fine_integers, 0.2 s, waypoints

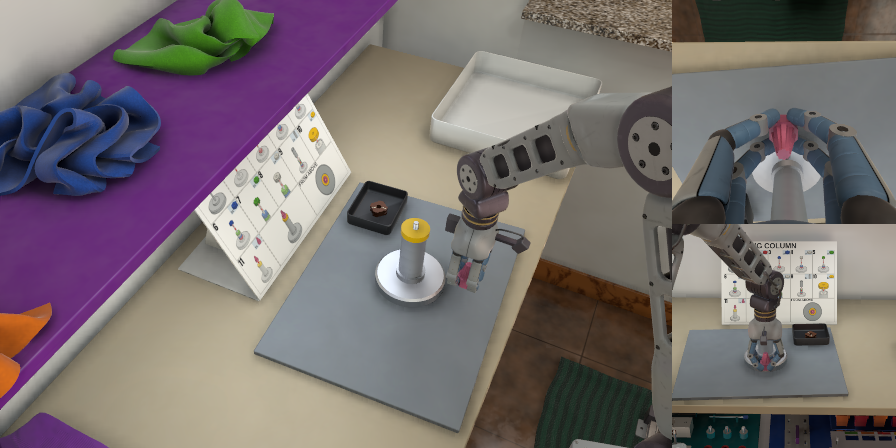R 586 -379 914, 0 1 -100, 26 97 1, 6, tips 19 -11 145, 18 11 146, -18 12 145, -18 -12 145. Base. Camera 669 422 1821, 14 -69 -71, -98 -19 -1
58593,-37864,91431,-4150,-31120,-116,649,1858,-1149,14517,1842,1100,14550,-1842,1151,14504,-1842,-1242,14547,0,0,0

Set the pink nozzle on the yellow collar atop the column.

58593,-37864,95431,-4147,-31110,-137,0,1796,-430,14185,1842,-212,13993,-1842,-55,13999,-1842,117,14001,-2,-11,-8
